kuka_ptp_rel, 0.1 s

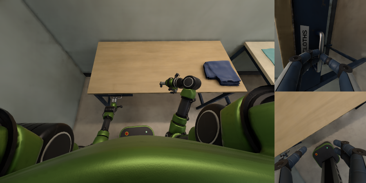R joints 21 -11 134 44 -100 113, 414 -257 1032, 20 0 -98, -49 -87 -10, 70, tips 0 -44 145, 12 42 146, -12 43 147. L joints -4 -15 78 0 -41 1, 472 193 737, 88 -6 -47, -47 3 -88, 1, tips 0 8 144, 12 -9 146, -12 -9 146. Torso joints 722. Base. Camera 91 -5 1706, 42 -3 -91, -8 -100 0

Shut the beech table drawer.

R: PTP_REL {A1 0.00, A2 0.03, A3 -0.05, A4 0.00, A5 0.00, A6 0.00}
R: GRIP(70.1)
L: PTP_REL {A1 -0.02, A2 0.32, A3 -0.35, A4 -0.02, A5 0.02, A6 0.03}
L: GRIP(0.0)
